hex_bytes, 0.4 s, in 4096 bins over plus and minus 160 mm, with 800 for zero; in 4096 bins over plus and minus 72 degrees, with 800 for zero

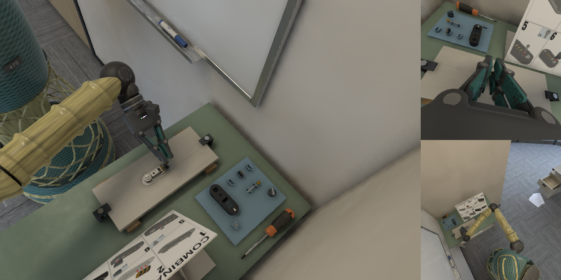R -63 702 342, 52 61 -60, -76 1 -65, 7. Base. Camera 1595, 8 87 49, 100 -10 0

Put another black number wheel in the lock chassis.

7A082D82B800800800FFE800800800
